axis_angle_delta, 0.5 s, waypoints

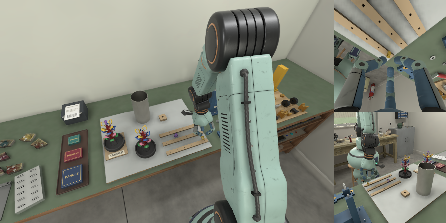R 319 -259 79, -18 -13 -98, 0 -99 13, 21, tips 0 -18 147, 16 9 147, -16 9 147. Base. Camera 37 164 736, 56 -40 -73, -58 -82 0

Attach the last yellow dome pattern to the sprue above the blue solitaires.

position: -0.4 -0.2 -3.2; rotation: -0.99 -0.15 0.03 2.3; gripper: 2.0; thumb: 0.0 0.0 0.0; index: 0.0 0.0 0.0; middle: 0.1 -0.1 0.0
base: 0.0 0.0 0.0
